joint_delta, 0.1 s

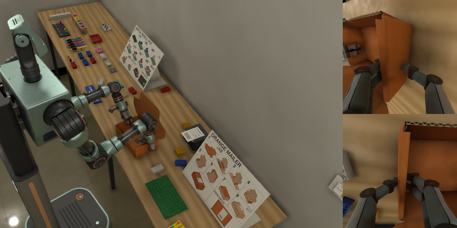R joints 12 -8 91 -5 -100 -89, 495 -176 798, 6 6 -100, 0 100 6, 3, tips 0 -10 143, 12 11 146, -12 10 146. L joints 17 -7 77 29 -91 -91, 512 47 797, 1 -59 -81, 7 81 -59, 17, tips 0 12 142, 12 -22 146, -12 -22 146. Torso joints 744. Base. Camera -194 -1079 2158, 49 53 -69, 77 -63 6

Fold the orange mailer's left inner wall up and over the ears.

R501500499498499499497t500528481i500481492m500479490 L501501498502501500485t500492497i500513496m500515495 B500500500
